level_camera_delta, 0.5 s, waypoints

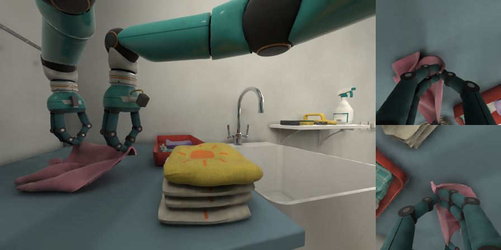R -165 68 322, -7 99 10, -49 6 -87, 0, tips 0 -7 145, 12 8 145, -12 8 147. L -358 67 396, 9 99 7, 37 -10 92, 0, tips 0 9 146, 12 -5 146, -12 -3 147. Base. Head -3 3. Camera 154, 0 5 100, 100 0 0

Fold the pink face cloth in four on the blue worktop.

R495462491509486495500t500529481i500481491m500474486 L493463492504499499500t500470481i500522488m500526485 B500500500 E501501
